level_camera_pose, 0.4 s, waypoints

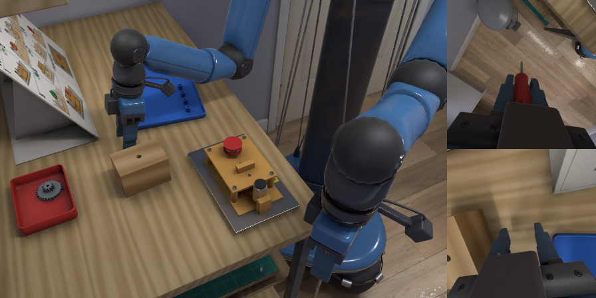R -223 686 705, -17 98 -14, -44 6 90, 42. L 152 562 318, -4 100 -6, 57 7 82, 27. Base. Camera 723, 0 72 70, 100 0 0
R444672426483598486456506590042 L538641329496600494557507582027 B500500500

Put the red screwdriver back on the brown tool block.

L538640330496600494557507582000 B500492455
